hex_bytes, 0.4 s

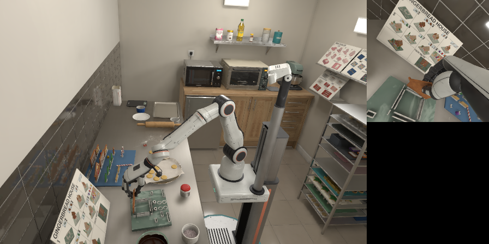R -207 968 987, -3 100 0, -98 -3 -19, 1, tips 22 55 177, 34 79 178, 9 77 178, -14 61 79, -31 60 73. Base. Camera 1100, 3 46 89, 100 -6 0

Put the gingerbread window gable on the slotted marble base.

80881381B7F88067A3FFF800800800800800800800800800800800800800800800800800800
